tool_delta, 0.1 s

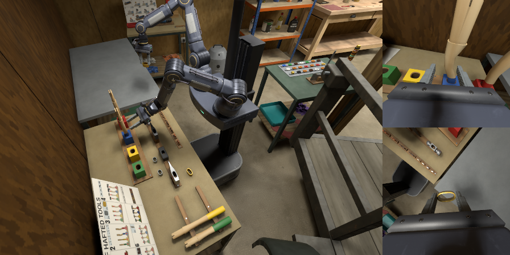R -328 664 1211, -5 99 -16, -95 0 32, 46. L -378 831 777, -83 37 -42, -48 -9 88, 53. Base. Camera 1746, 0 74 67, 100 1 0

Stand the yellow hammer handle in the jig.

R500500500500500500490 L524461481513491495500 B500500500
